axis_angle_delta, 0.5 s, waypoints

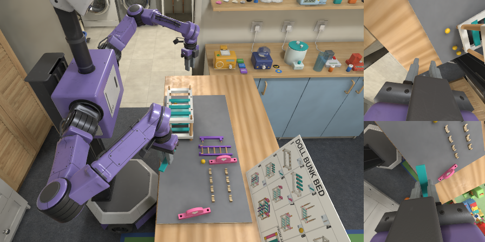R 374 -318 219, 8 -3 -100, 92 -39 8, 19. L 480 320 190, 0 0 -100, -66 -75 0, 30. Base. Camera 434 -801 926, 0 69 -72, 100 -1 -1

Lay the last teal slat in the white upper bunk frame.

right position: 2.4 21.0 0.2; rotation: -0.04 -0.13 -0.99 31.1; gripper: 0.0
left position: 0.0 0.0 0.0; rotation: -1.00 0.05 -0.02 0.1
base: 0.0 0.0 0.0
